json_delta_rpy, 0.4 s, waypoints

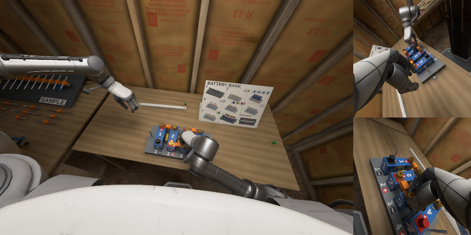R 378 -16 127, 0 1 -100, 84 54 1, 15, tips 16 35 133, 26 64 134, 5 67 134, -11 47 60. L 505 300 263, 0 -1 -100, 20 98 -1, 28, tips 15 -28 134, 26 -72 135, 7 -73 135, -11 -44 71. Base. Head 5 55. Camera 125 8 761, 57 5 -82, 9 -100 0

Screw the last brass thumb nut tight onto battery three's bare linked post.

{"right": {"rotation": {"roll": -0.7, "pitch": 0.0, "yaw": -18.8}, "grip": 0.16, "thumb": {"thumb_x": 0.0, "thumb_y": -0.7, "thumb_z": -0.5}, "index": {"index_x": 1.1, "index_y": -0.2, "index_z": 0.0}, "middle": {"middle_x": 0.8, "middle_y": 0.5, "middle_z": 0.0}, "ring": {"ring_x": 0.0, "ring_y": -0.6, "ring_z": 0.1}}, "left": {"position": {"x": 0.8, "y": -0.2, "z": -0.4}, "rotation": {"roll": 0.1, "pitch": 0.0, "yaw": -0.2}, "thumb": {"thumb_x": -0.3, "thumb_y": 0.3, "thumb_z": -0.8}, "index": {"index_x": 0.0, "index_y": -0.1, "index_z": 0.0}, "middle": {"middle_x": -0.5, "middle_y": -0.1, "middle_z": -0.3}, "ring": {"ring_x": 0.0, "ring_y": 0.2, "ring_z": -0.6}}, "base": {"forward": 0.1, "left": -0.2, "turn_left": 0.0}, "head": {"pan": 0.1, "tilt": 0.0}}
